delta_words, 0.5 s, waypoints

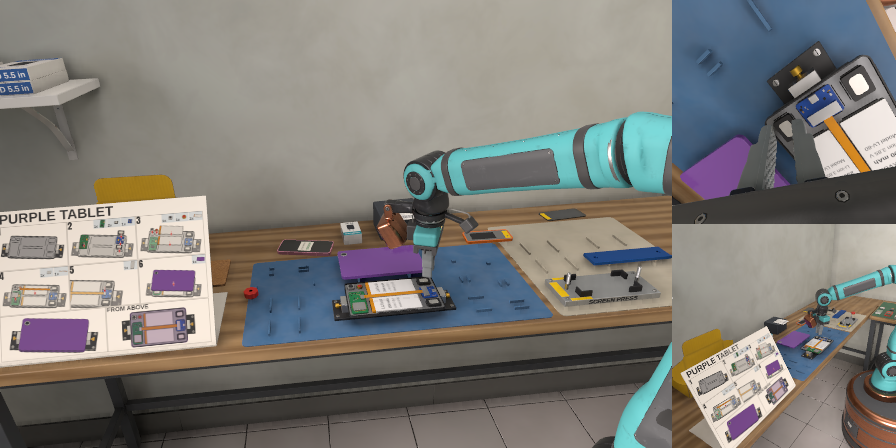R 176 548 900, 3 100 9, -33 9 -94, 17. Base. Camera 614, -2 43 90, 100 5 0

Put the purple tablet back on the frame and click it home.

R right 13 up 4 away 30 tipaway 8 cw 45 tipright 7 B500500500
